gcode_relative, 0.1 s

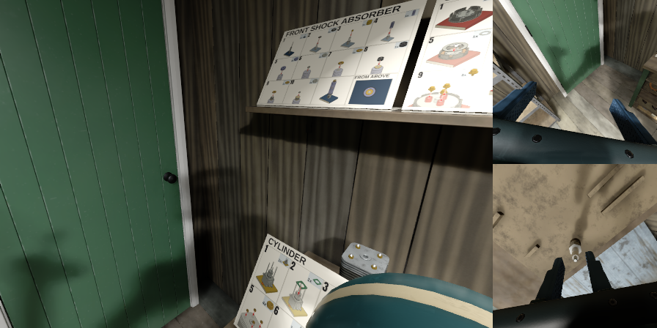R -378 -570 97, 0 0 -100, -56 -83 0, 32. L 418 265 499, 68 -51 -53, -73 -55 -41, 110. Base. Head -50 17. Camera 89 -71 692, 62 -73 -29, -76 -64 0

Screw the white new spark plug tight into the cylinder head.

T1 G91 G1 X0.0 Y0.1 Z-9.4
